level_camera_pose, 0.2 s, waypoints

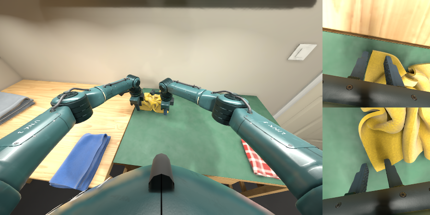R 30 517 485, 2 100 10, 15 -10 98, 33. L -148 518 523, 1 100 9, 15 -9 98, 33. Base. Head 0 45. Camera 1316, 0 71 71, 100 0 0
R507629371502600510515490598033 L463629381501600509515491598033 B500500500 E500500

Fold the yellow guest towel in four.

R507630371501599510515490598033 L463630381
